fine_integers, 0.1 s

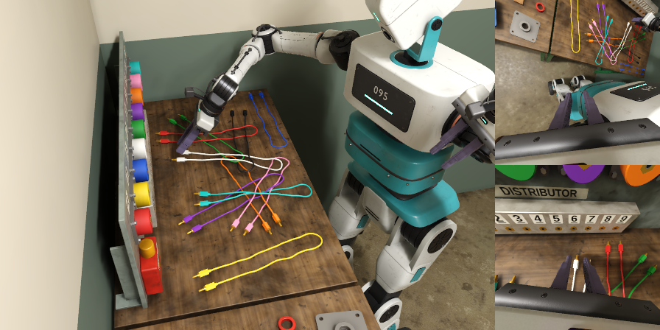R 526 -424 65, 50 -27 -82, -47 -88 0, 29. L 165 221 339, 3 -41 -91, 4 -91 41, 28. Base. Camera 896 659 953, -37 -66 -65, -87 49 0
52597,-42434,6489,27766,-7005,8719,2869,16457,22143,33949,27197,609,354,2838,0,0,0

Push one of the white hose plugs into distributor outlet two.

52597,-42434,5789,27766,-7008,8718,2869,16471,22141,33956,27198,609,353,2874,1,-5,0
